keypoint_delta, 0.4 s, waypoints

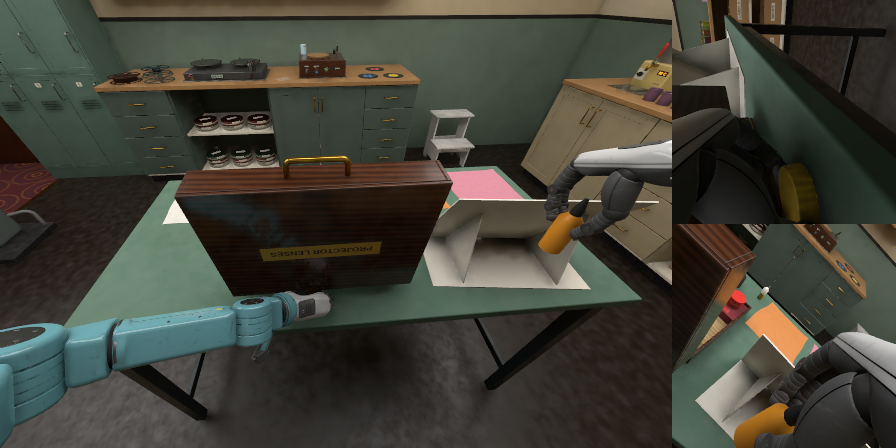R 329 242 274, 0 100 0, -8 0 100, 24, tips 15 26 124, 21 65 125, 4 66 125. L -55 580 360, -6 70 71, -100 0 -9, 29, tips 15 -17 124, 16 -76 125, 6 -44 63. Base. Head -5 42. Camera 595, 0 67 74, 100 0 0

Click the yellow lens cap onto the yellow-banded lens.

R500500500499500514502500485t501507498i500497499m500496499 L505486468515499501484499499t502478496i502521496m500500499 E501500
